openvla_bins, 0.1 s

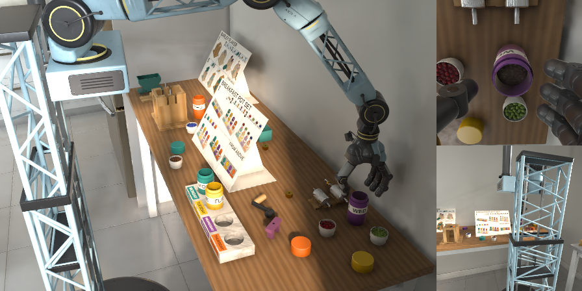R 440 133 1428, 3 87 50, 96 -16 22, 71, tips 0 -49 175, 30 46 178, 0 46 178, -30 46 177. Base. Camera 969, -3 -87 -50

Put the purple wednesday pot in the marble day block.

128 129 130 128 128 128 121 128 128 128 128 128 128 128 128 128 128 128 128 128 128 128
